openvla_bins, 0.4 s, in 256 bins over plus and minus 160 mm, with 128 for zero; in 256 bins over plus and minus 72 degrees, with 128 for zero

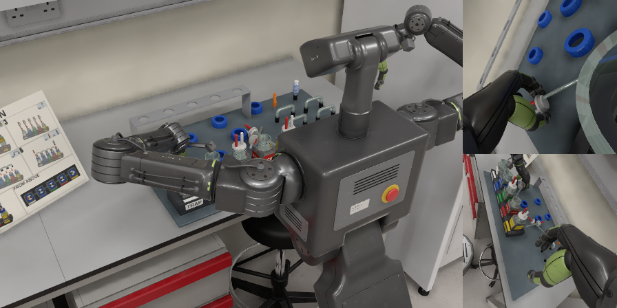R 379 -198 1508, 1 80 60, -97 -15 21, 49, tips 15 15 124, 24 79 125, 6 79 125, -10 40 66, -21 39 60. L -167 40 1622, -18 76 62, -3 63 -78, 31, tips 15 -23 124, 24 -69 125, 6 -68 124, -10 -40 65, -21 -39 58. Base. Camera 1038, -2 -80 -60

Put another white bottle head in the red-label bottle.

128 128 128 128 128 128 131 128 128 128 128 128 128 128 128 128 128 128 128 128 128 128 134 104 113 132 124 116 35 128 128 129 128 129 127 128 127 129 128 128 126 128 127 126 128 128 128
